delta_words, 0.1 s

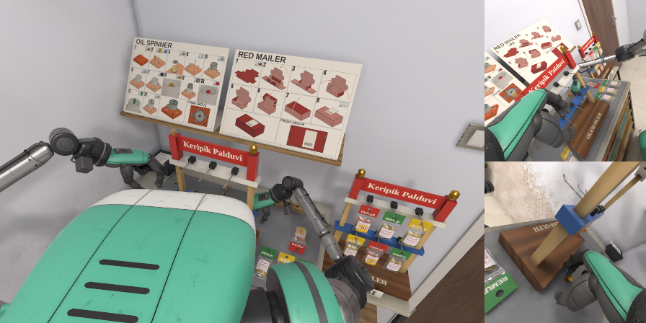R 73 760 658, -7 100 4, -100 -7 6, 36, tips 15 21 124, 24 72 125, 6 72 125, -10 40 66, -21 39 60. L -234 456 505, 24 97 0, -80 20 -57, 26, tips 15 -27 124, 23 -67 126, 7 -67 126, -10 -40 66, -21 -39 59. Base. Camera 841, 2 59 81, 100 -3 0

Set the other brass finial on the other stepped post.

R left 41 down 4 away 36 tipnear 1 ccw 1 tipright 2 open 1t500500500i500500500m500500500r500500500l501500499 L right 0 tipaway 0t500500500m500500500r500500500l500500500 B500500500
